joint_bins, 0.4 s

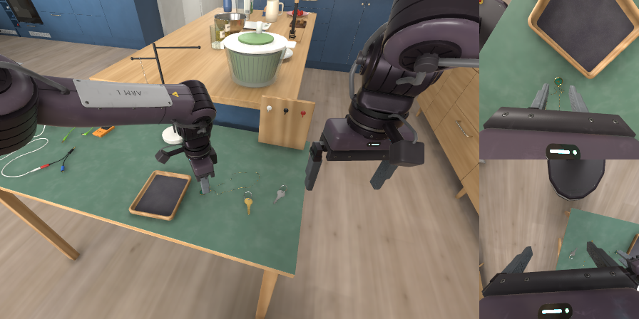R joints 146 43 -119 118 -84 40 157, 400 -191 237, 0 0 -100, 0 100 0, 110. L joints 111 12 -129 75 -62 28 86, 572 97 38, 0 0 -100, 92 39 0, 40. Torso joints 608. Base. Camera 138 -2 543, 73 -1 -69, -2 -100 0

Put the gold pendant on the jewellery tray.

128 128 128 128 128 128 128 255 128 129 128 129 128 127 128 93 128 128 128 128
